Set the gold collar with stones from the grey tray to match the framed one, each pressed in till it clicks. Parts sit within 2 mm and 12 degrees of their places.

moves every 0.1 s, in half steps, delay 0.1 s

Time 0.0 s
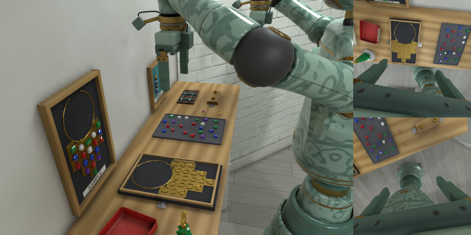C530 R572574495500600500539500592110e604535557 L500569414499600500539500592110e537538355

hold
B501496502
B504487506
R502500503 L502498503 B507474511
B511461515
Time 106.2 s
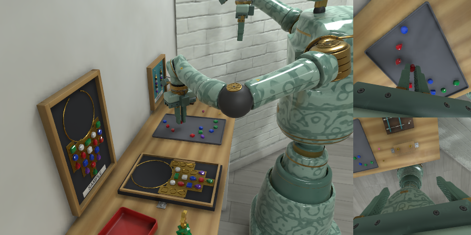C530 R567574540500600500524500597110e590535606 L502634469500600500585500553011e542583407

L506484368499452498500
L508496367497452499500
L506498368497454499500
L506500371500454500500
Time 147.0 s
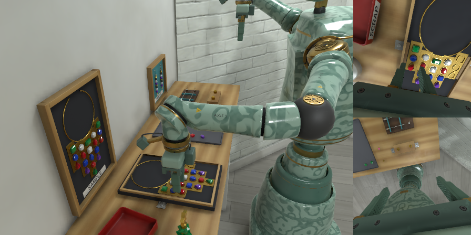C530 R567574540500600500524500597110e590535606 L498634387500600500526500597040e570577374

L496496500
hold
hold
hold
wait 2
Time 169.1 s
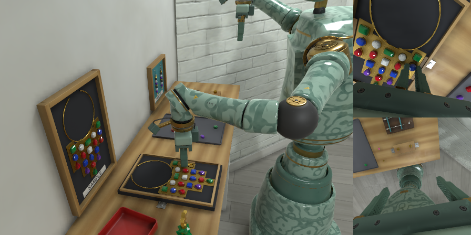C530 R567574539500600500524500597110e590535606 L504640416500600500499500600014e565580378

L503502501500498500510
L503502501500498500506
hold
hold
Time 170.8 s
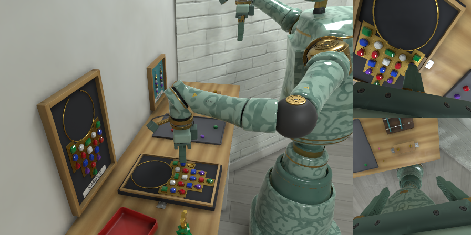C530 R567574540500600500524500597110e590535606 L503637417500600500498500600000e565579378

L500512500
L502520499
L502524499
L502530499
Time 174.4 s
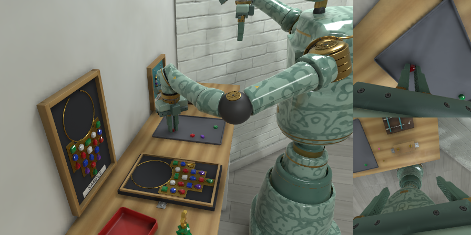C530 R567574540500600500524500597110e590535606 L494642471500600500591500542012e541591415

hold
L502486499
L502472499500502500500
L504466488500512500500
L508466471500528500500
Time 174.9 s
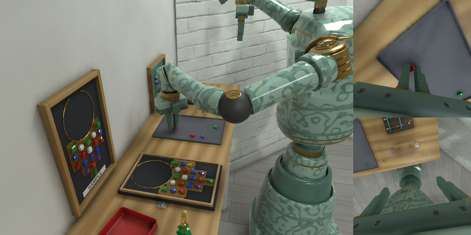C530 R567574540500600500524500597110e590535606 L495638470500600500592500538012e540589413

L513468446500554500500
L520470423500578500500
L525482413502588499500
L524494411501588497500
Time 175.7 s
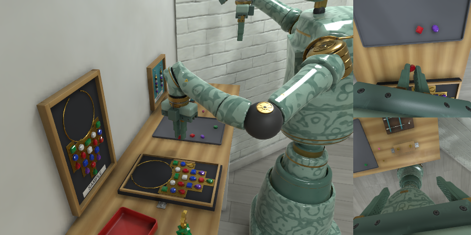C530 R567574540501600500524500597110e590535606 L503632438500600501574500433012e557589387

L521506418499582498500e549504457
L519510426499576498500
L516512440500562500500
L513512454500548500500
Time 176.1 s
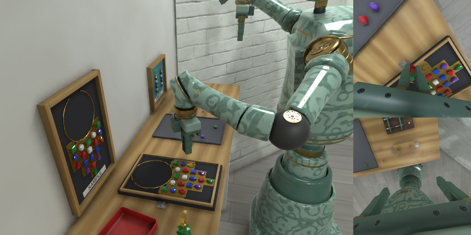C530 R567574540500600500524500597110e590535606 L508634419500600500519500402012e567589378

L510512470500534500500
L505512482500520500500
L502508492
L501502497500502500500
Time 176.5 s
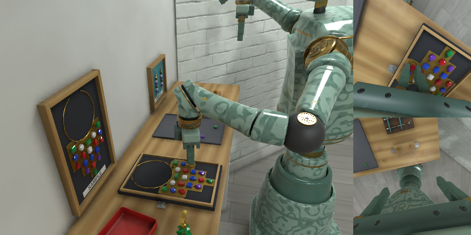C530 R567574540500600500524500597110e590535606 L509637415500600500502500400012e570588376

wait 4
L501500502
hold
L501498502
hold
hold
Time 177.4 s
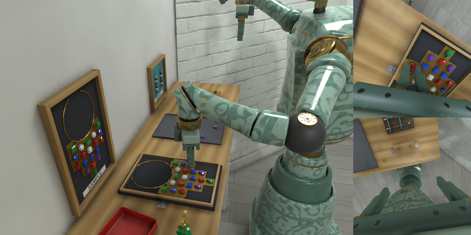C530 R567574540500600500524500597110e590535606 L509637415500600500501500400012e570588376

hold
L500510500500502500500
L500518500
L503516501
L503510501
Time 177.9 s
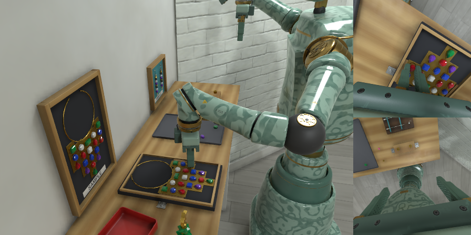C530 R567574540500600500524500597110e590535606 L509639415500600500501500400012e571590376

L500504500
L500504500500500500510
L500504500500500500506
hold
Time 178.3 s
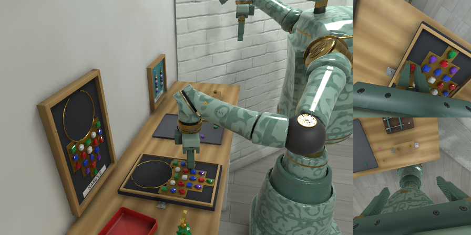C530 R568574540500600500524500597110e590535606 L509640415500600500501500400022e571590376

hold
hold
L500490500
L501480502
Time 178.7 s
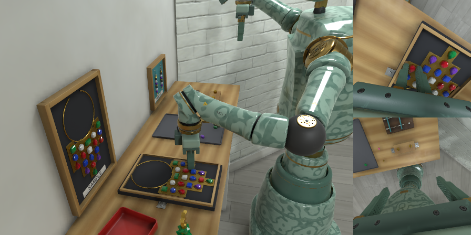C530 R568574540500600500524500597110e590535606 L509640415500600500500500400018e571589376

L501482502
hold
hold
L500500500500500500482
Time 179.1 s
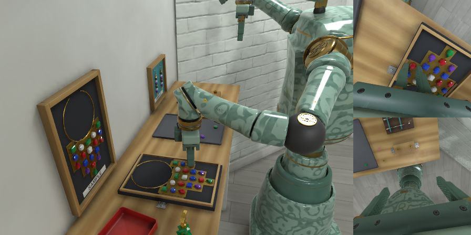C530 R567574540500600500524500597110e590535606 L509637415500600500500500400018e570589376

hold
hold
hold
L501500502
L501510502
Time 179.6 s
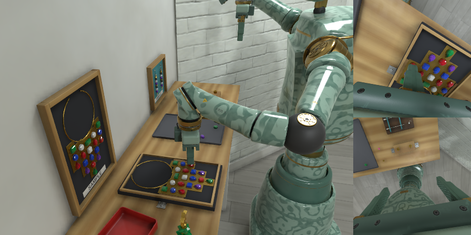C530 R567574540500600500524500597110e590535606 L509637415500600500500500400000e570589376

L502522499
L502526499
L502530499
L502530499
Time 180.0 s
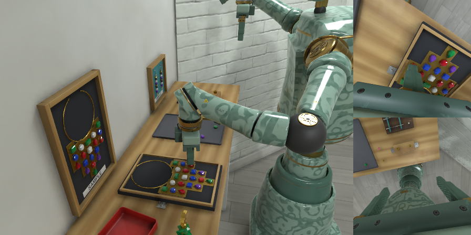C530 R568574540500600500524500597110e590535606 L509638415498600500501500400000e571589376

hold
hold
L502506499
L501484497
L497466488
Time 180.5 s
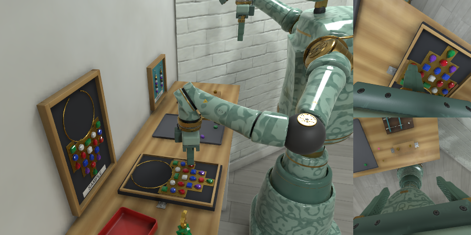C530 R567574539501600500524500597110e590535606 L508637415500600500500500400000e570589376

L495452477500500500540
L492440465500500500540
L487430454500500500540
L484432453500500500540
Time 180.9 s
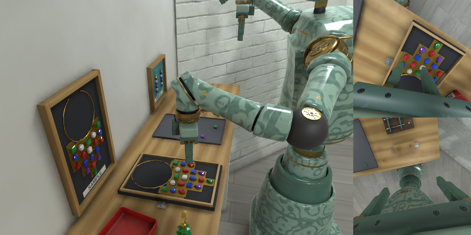C530 R567574540500600500524500597110e590535606 L507625408500600500500500400052e570583375

L488440458500500500540
L494458473500500500529
L496476483
L497488492
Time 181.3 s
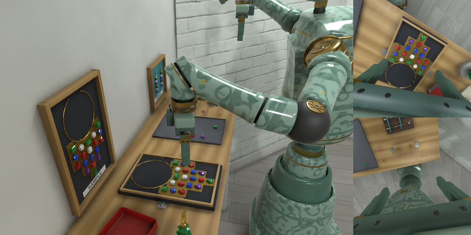C530 R567574540500600500524500597110e590535606 L504615400500600500500500400110e570580375

hold
hold
hold
hold
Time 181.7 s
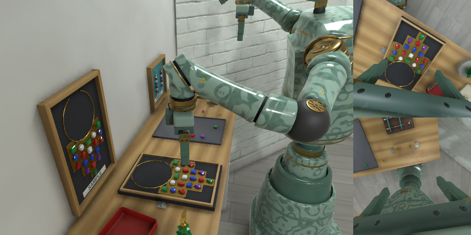C530 R567574540500600500524500597110e590535606 L504614401500600500500500400110e570579375

hold
hold
hold
hold
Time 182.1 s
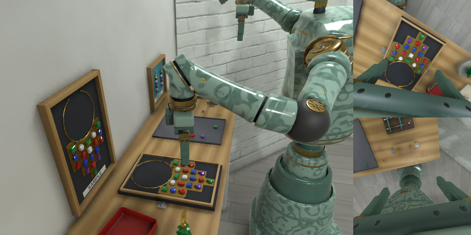C530 R567574540500600500524500597110e590535606 L504614401500600500500500400110e570579375

hold
hold
hold
hold
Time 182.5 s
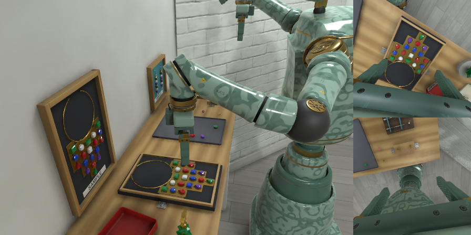C530 R567574540500600500524500597110e590535606 L504614401500600500500500400110e570579375

done
